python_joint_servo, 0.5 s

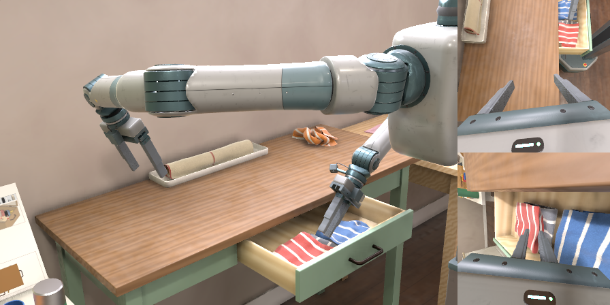R joints 57 34 -113 114 36 -23 102, 381 31 811, 1 70 -71, -1 -71 -70, 25. L joints 98 64 -110 73 122 -77 -78, 625 490 1080, 0 -42 -91, -99 -15 7, 108. Torso joints 840. Base. Camera -589 1182 1622, 73 -59 -34, -64 -77 -4
right.servo_j([1.002, 0.597, -1.971, 1.983, 0.622, -0.407, 1.786])
right.gripper.move(0.025)
left.servo_j([1.717, 1.110, -1.916, 1.270, 2.134, -1.344, -1.355])
left.gripper.move(0.108)
torso.move(0.840)
base.move(0.000, 0.000, 0.000)

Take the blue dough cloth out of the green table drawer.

right.servo_j([1.166, 0.587, -2.003, 2.125, 0.739, -0.646, 1.846])
right.gripper.move(0.036)
left.servo_j([1.716, 1.109, -1.915, 1.268, 2.135, -1.345, -1.357])
